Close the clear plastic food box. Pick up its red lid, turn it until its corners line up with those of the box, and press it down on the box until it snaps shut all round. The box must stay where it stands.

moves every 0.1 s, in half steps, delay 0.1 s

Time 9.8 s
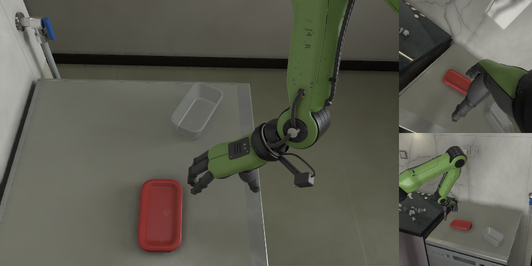C556 R519674336500600500400500500096t515488623i521606624m504606625r487607622e551562373

hold
Rt500499499i500502499
Rt500492497i500509496m500505498r500503499
Rt499485492i500518489m500512493r500509495
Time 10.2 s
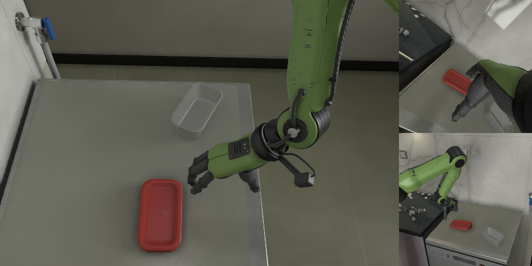C556 R519674336500600500400500500096t515488623i521606624m504606625r487607622e551562373

Rt501480487i500521486m500520486r500515490
Rt501484487i500514488m500514488r500516488
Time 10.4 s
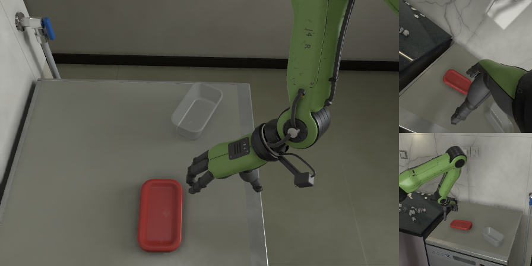C556 R519674336500600500400500500096t515480620i521614621m504612623r487610620e551562373

Rt500491492i500509492m500510492
Rm500506495r500508493
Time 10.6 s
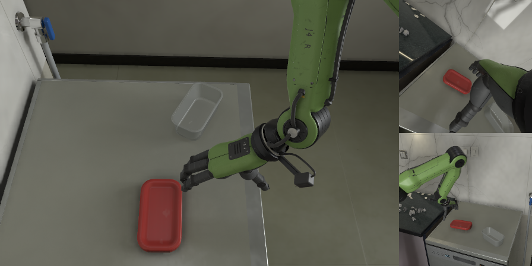C556 R519674336500600500400500500096t516469612i521626611m504624613r487621612e551562373

Rt500498498i500502498r500506495
Rt500500499i500498501m500500501r500502499
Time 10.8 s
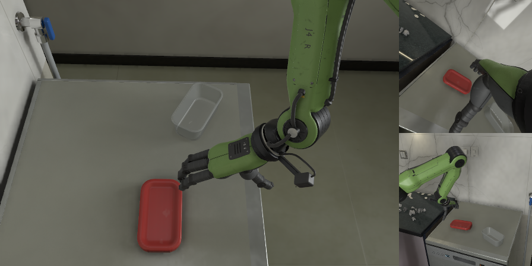C556 R519674336500600500400500500096t515465608i521629608m504628610r487627608e551562373

R487490501494500501500t500506505i500493505m500490509r500494506
R469478502485498504500t500511509i500489509m500489509r500490509
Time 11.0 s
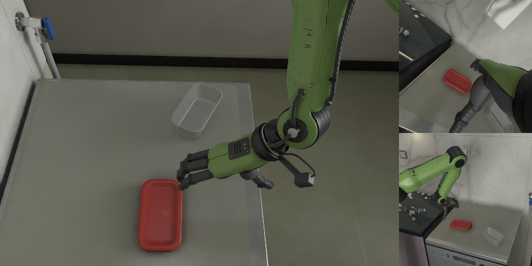C556 R519674336500600500400500500096t515464607i521629608m504630609r487630605e551562373

R451462506476496505500t500506505i500498501m500500499r500494504
R439446510471494509500t500511506i500493503m500498498r500496503
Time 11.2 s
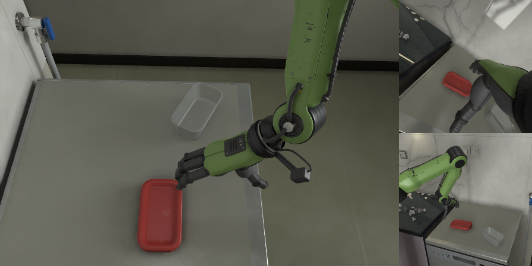C556 R516671336499600495400499500096t515470612i521623613m504622616r487624611e554562375

R432434512471490509500t500500499i500497502m500498501r500498501
R431424514474486508500t500499499i500498502
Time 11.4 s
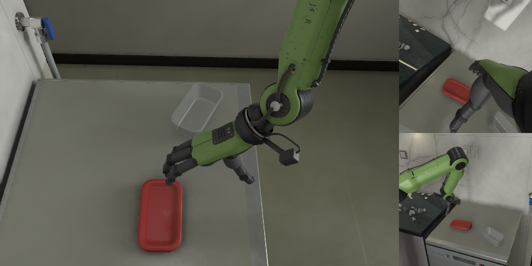C556 R509666336496599485400496498096t515474615i521621613m504623613r487621613e561561380

R433420518481484506500i500500501m500498503
R440418521486484502500t500499500i500500501
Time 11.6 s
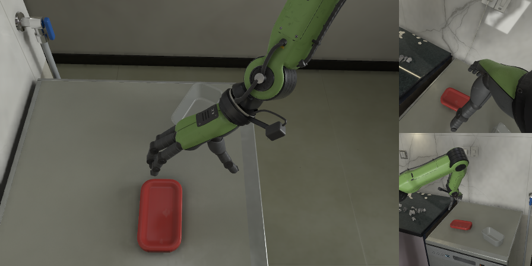C556 R502658338495597475400493493096t515474614i521619616m504620616r487620614e567559382

R449424522492484497500t500501501
R459432522499486494500t500503502i500497501m500498501
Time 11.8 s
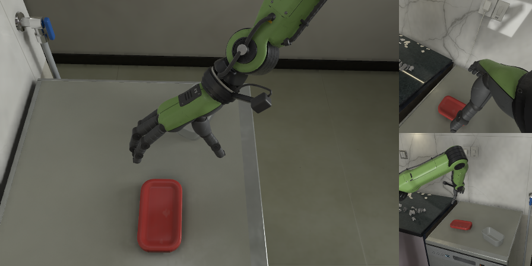C556 R495649340495595470401491488096t515474614i521619616m504619617r487620614e569556382

R468442516502488494500t500513506i500491504m500495502
R475450511502490494500t500501500i500501500m500501500
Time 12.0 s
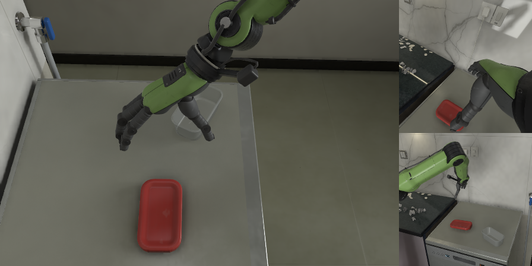C556 R491642342499595469402493482096t515475615i521618617m504619618r487620614e568552379

R484468508502494494500i500503499
R492486504t500494497m500503499
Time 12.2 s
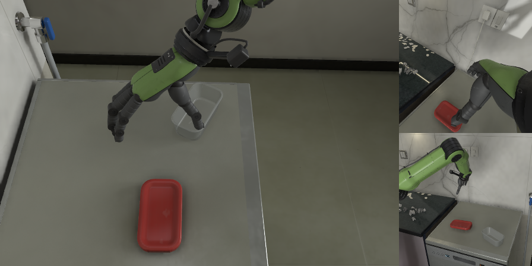C556 R488636344503595470402496478096t515481618i521614619m504616619r487620614e567548376

hold
hold
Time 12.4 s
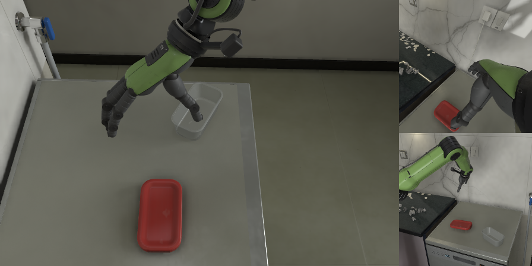C556 R487635344504595470403497477096t515476616i521618617m504619618r487620614e566547375

hold
hold
hold
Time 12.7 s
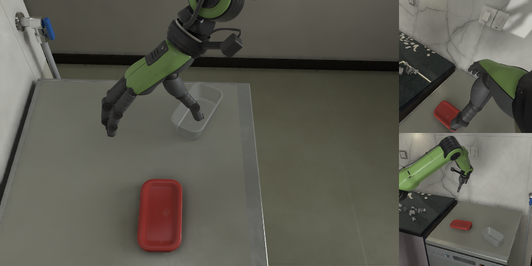C556 R487635344504595470403497477096t515475616i521618617m504619618r487620614e566547375

R500506500
R500514500e502514501
R501522498e502524501
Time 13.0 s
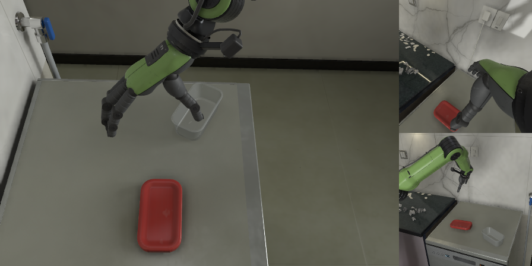C556 R487635344504595471403497478096t515475616i521618617m504619618r487620614e566548375

R500530500e502532501
R500538500e500538500
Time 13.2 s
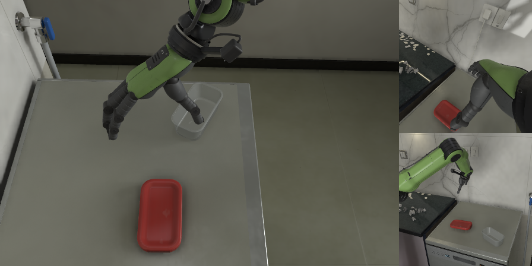C556 R487638344504595470403497477096t515475615i521618617m504619618r487620614e566550375

R500548500e497544500
R498554499e497548500
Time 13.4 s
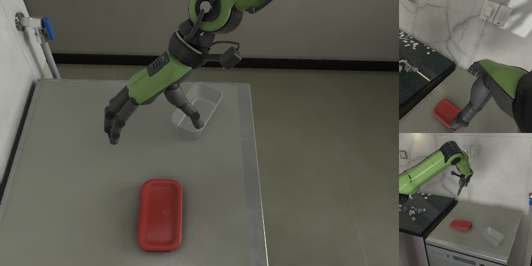C556 R487642344504595470403497477096t515475615i521618617m504619618r487620614e566554375

R498552499e497546500
R498548499e500546500
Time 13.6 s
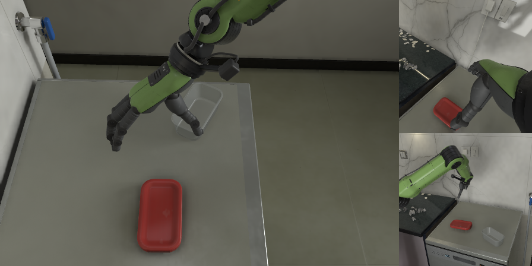C556 R487647344504596471403497478096t515475615i521618617m504619618r487620614e566559375

R498546499e500546500
R498546499e500546500
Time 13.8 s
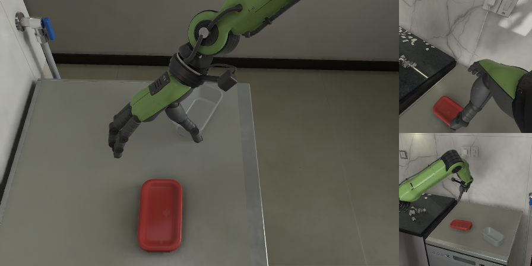C556 R487653344504596471403497478096t515475615i521618617m504619618r487620614e566564375

R498544499e500544500
R498544499e500544500
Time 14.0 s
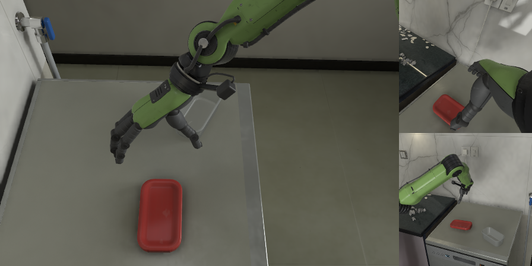C556 R487658344504596471403497478096t515475615i521618617m504619618r487620614e566569375

R498544499e500544500
R498546499e500546500
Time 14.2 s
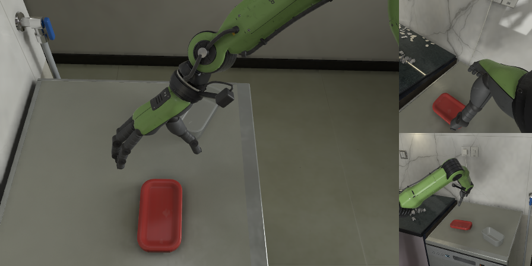C556 R487662344504596471403497478096t515475615i521618617m504619618r487620614e566574375

R498546499e500546500
R498546499e500546500
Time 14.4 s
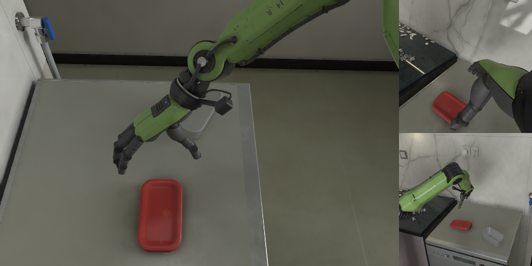C556 R487667344504596471403497478096t515475615i521618617m504619618r487620614e566579375

R498550499e499546502
R498550499e499546502
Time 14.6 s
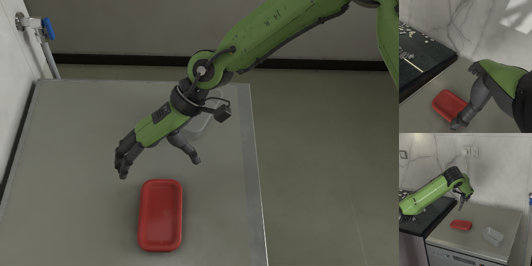C556 R487672344504596471403497478096t515475615i521618617m504619618r487620614e566584375

R498546499e502546501
R498546499e502546501
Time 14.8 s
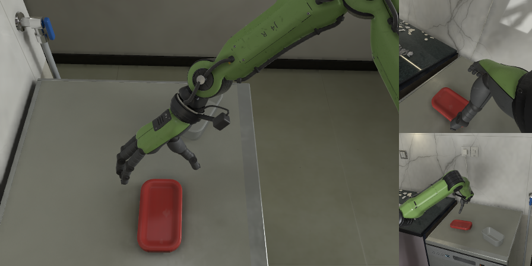C556 R487678344504596471403497478096t515475615i521618617m504619618r487620614e566589375

R498548499e500546500
R498548499e500546500
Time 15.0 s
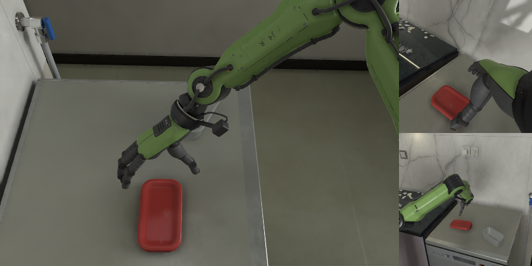C556 R487683344504596471403497478096t515475615i521618617m504619618r487620614e566594375

R498544499e502544501
R498546499e502546501
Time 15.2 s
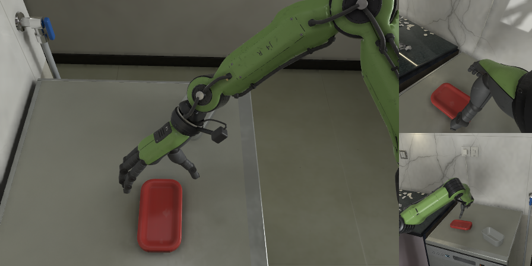C556 R487688344504596471403497478096t515475615i521618617m504619618r487620614e566599375

R498546499e502546501
R498544499e502546501
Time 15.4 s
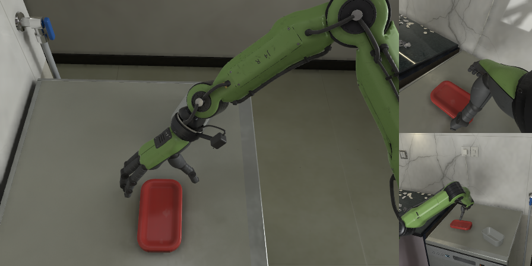C556 R487692344504596471403497478096t515475615i521618617m504619618r487620614e566604375

R498538499e503542500
R498530499e503538500
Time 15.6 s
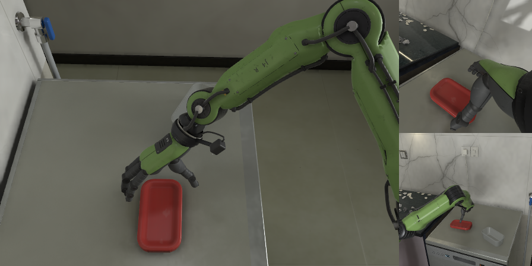C556 R487697344504596471403497478096t515475615i521618617m504619618r487620614e566609375

R500520500e502526501
R500512500e502512501
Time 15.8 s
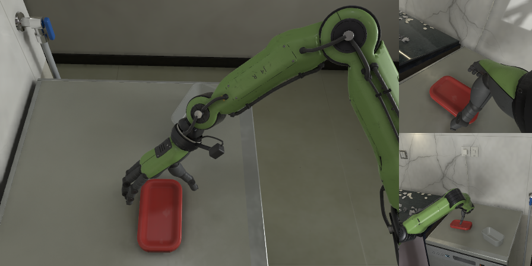C556 R487701344504595470403497477096t515475615i521618617m504619618r487620614e566613375

hold
R501502498
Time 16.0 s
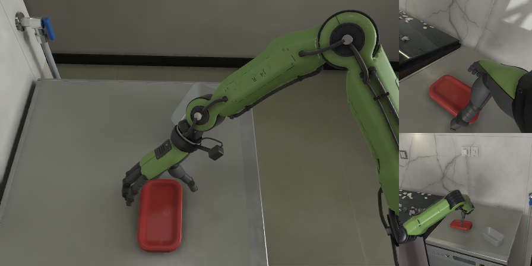C556 R487702344504595470403497477096t515475615i521618617m504619618r487620614e566615375

hold
hold
